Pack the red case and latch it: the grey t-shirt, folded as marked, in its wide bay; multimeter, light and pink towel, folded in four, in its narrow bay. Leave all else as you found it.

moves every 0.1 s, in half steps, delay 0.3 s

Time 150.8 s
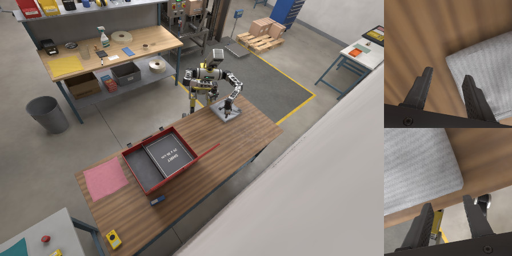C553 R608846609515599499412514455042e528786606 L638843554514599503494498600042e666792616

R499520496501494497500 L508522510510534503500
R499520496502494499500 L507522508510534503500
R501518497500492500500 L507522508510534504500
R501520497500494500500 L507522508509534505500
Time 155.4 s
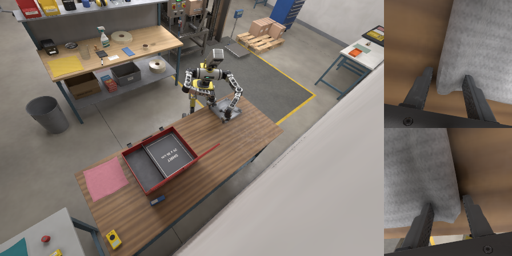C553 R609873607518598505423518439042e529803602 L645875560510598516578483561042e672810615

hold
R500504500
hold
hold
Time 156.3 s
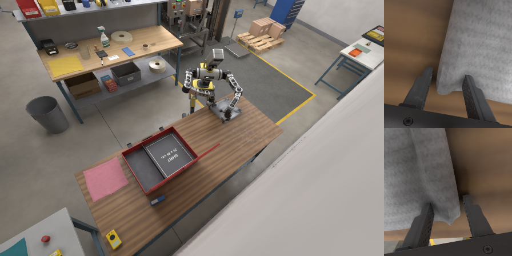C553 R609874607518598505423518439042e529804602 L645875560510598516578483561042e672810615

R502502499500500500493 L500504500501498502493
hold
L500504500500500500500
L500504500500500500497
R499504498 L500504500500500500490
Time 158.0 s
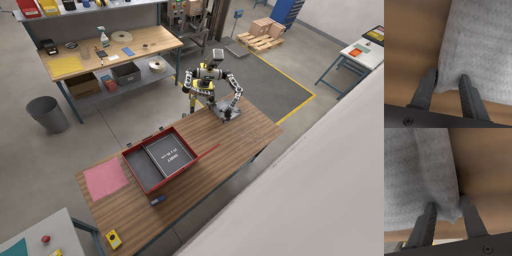C553 R609875607518598505423518439026e529804602 L645875560509598516577483561026e672810615

R500504500499500503490 L500504500500500500490
hold
R500508500500500500500 L499506498
R500506500500500500490 L499506498501500502490
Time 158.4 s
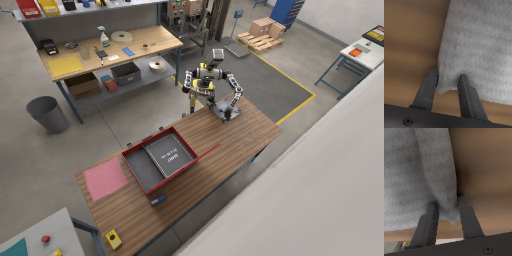C553 R609875607518598505423518439028e529804602 L645875560509598516577483561029e672810615

R500506500500500500490 L500506500501500502490
R497508499501500502494 L502506499500500500494
R497506499501500502494 L502506499500500500494
hold
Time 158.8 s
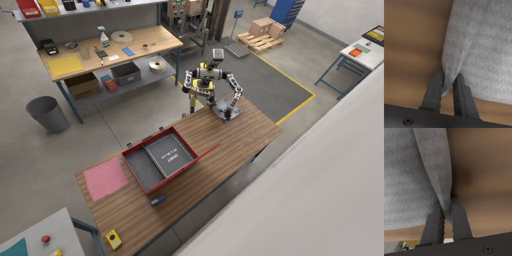C553 R610874607518598505423517439012e529804602 L645874560509598516577482561015e672810615

hold
L502506499
hold
L501506497
L501506497
hold
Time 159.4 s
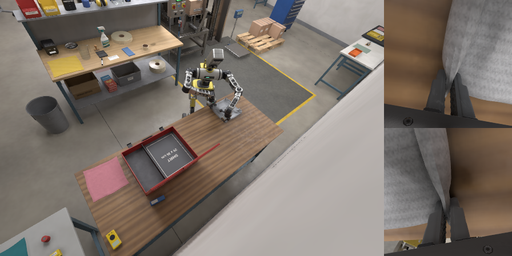C553 R609874607518598505423517439008e529804602 L645874560509598517577483561008e672809615

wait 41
R499502498 L501502497
R499494498e500490500 L501494497e503490501
R499480498e500476500 L502480499e503476501
R500466500e500466500 L502466499e503466501
R500454500e498458501 L499454498e503458501
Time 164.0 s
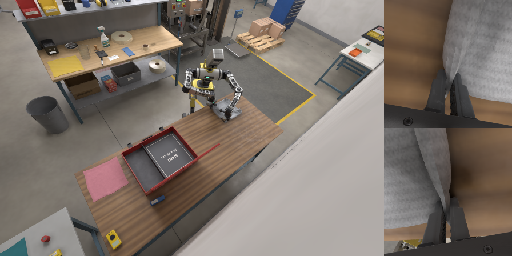C553 R609874607518598505423517439008e529804602 L645873560509598517577482561008e672809615

R500452500e498456501 L499452498e500456500
R498462501e498462501 L500460500e502460499
R499466503e500464500 L500464500e500464500
R500466500e500464500 L500466500e500466500
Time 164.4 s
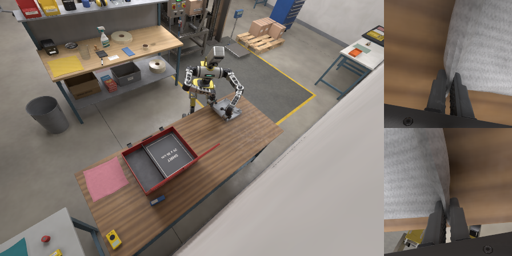C553 R609865607518598505423517439008e529797602 L645865560509598517577483561007e672802615

R500466500e500466500 L500466500e500466500
R500468500e500468500 L500466500e500466500
R500468500e500468500 L502468499e500468500
R500468500e500468500 L502468499e500468500
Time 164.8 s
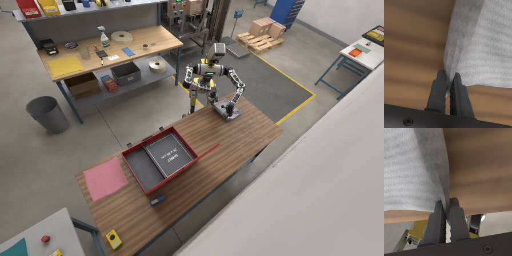C553 R609857607518598505423517439008e529789602 L645857560509598517577483561007e672794615

R500470500e500468500 L500470500e500468500
R501470502e500470500 L499468498e500468500
R500466500e500468500 L499466498e500468500
R500464500e498464501 L500466500e499464498
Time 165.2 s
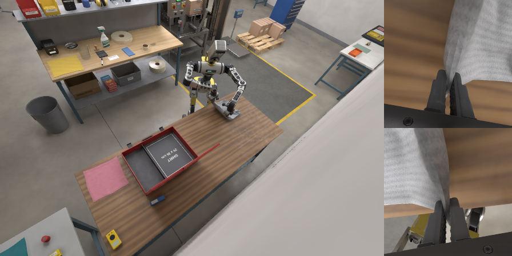C553 R609850607518598505423517439008e529781602 L645850560509598517577483561007e672787615

R500468500e498466501 L500470500e500468500
R498474501e500472500 L500474500e500472500
R498484501e499478498 L500484500e500476500
L500494500
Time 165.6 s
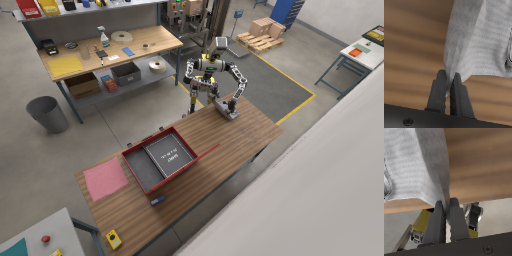C553 R609843607518598505423517439008e529774602 L645842560509598516577483561007e672779615

hold
hold
hold
hold
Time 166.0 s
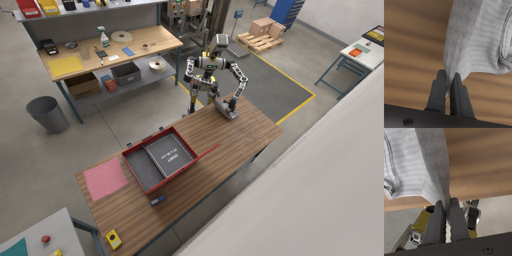C553 R609840607518598505423517439008e529769602 L645840560509598517577483561007e672774615

hold
hold
R509476507497500503500 L509476505497500503500
R517454515494500507500 L516454513494502507500
R520444518494500507500 L521446515494500507500
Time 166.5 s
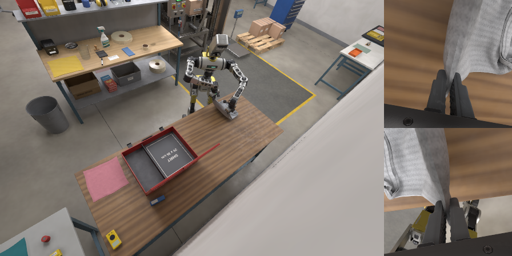C553 R609840607518598505423517439008e529769602 L645840560509598517577483561007e672775615

R517446515494500507500 L519448514494500507500
R513448510495500509500 L515446511494500507500
R511448511497500508500 L513448512494500507500
R510448509496500506500 L513448510495500509500
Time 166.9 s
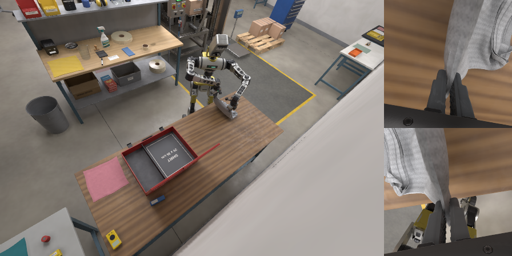C553 R612832609514599502422512439008e534764602 L648832562505599513578488561007e679770618

R507448506494500507500 L509448507497500508500
R504448505494498507500 L506448504496500506500
R501448504496498506500 L503448503494500507500
R498448501496500506500 L501450502494498507500
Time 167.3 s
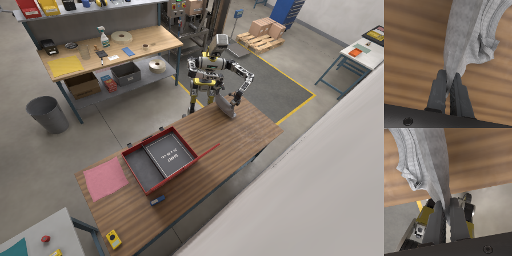C553 R615820611509600498421506438008e539756604 L651820565500600508579495562007e687765623

R494448500494498507500 L500448500495498504500
R491446499494496507500 L498448501495498504500
R488446498494496507500 L497446503496496506500
R488448498496496506500 L495446504496496506500
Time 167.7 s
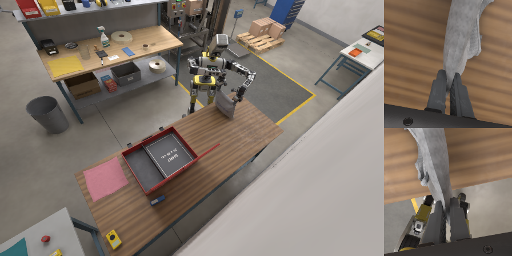C553 R615810612505600495422500438008e541749606 L652810565495600505579501562007e690761626

R486448497496496506500 L495448504496494506500
R483450496496494506500 L495450504496494506500
R483452496494492507500 L495452504495494504500
R483454496494492507500 L493454505495492504500
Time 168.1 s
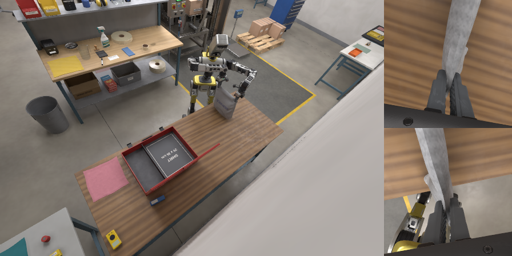C553 R613797612500599490424494436008e541743609 L651797566491600501577507564007e691757627

R481458495496492506500 L494456507496492506500e503480514
R479460491496490506500 L492460507496490506500e503480514
R476462488496488506500 L492462507493488505500
R471462486493486505500e476480514 L490462508493486505500
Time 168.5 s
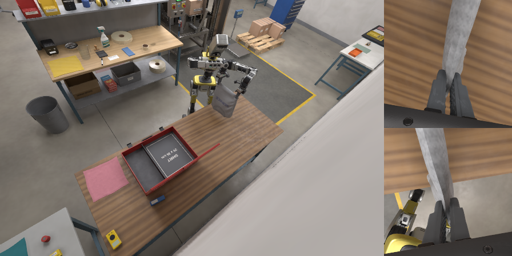C553 R609786611496599486428488432008e540738611 L650786567487599497573512567007e691753629

R468464485493482505500e469472519 L489464511494482507500
R462464481493480505500e466472522 L487464512491480506500
R461466479493480505500e464480519 L486466514491478506500
R461468477491478506500e463482519 L486468514493478505500
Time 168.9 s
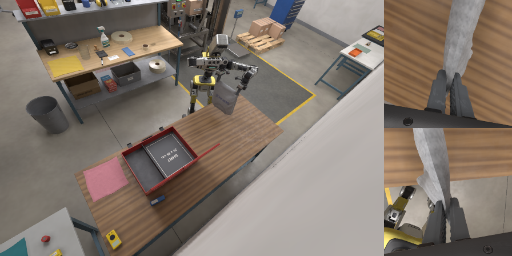C553 R604778608494598482434483426008e536734614 L648778569483598491566518573007e692749632

R460470475491476506500e461482522 L486470514493478505500
R460472475493476505500e461490516 L486472514493478505500
R462474474493478505500 L487474516495478504500
R466478475493480505500 L487478516495478504500
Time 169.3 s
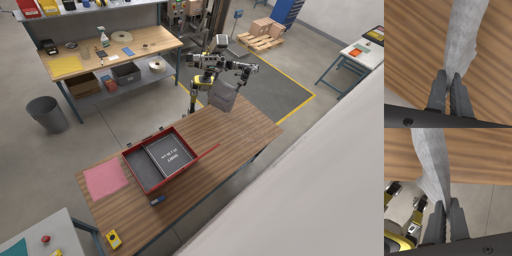C553 R596770604494597476448476418007e528729618 L645770572482597483552525582007e694746635

R469482478493480505500 L488482513494478502500
R474484478494480502500 L488482513496480501500
R475484480496482501500 L487486516498482501500
R475484480494484502500 L488486513496484500500
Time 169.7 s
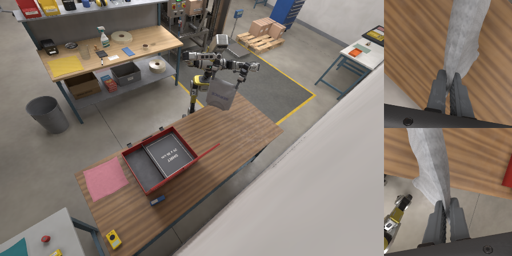C553 R587765598495595470463471412007e520729621 L642765575482595475537530588007e695743638

R477486479494484502500 L488486513496484500500
R479488480494482502500 L486486514496484501500
R479488480496482501500 L486488514496484501500
R479488480496484501500 L486488512496484501500
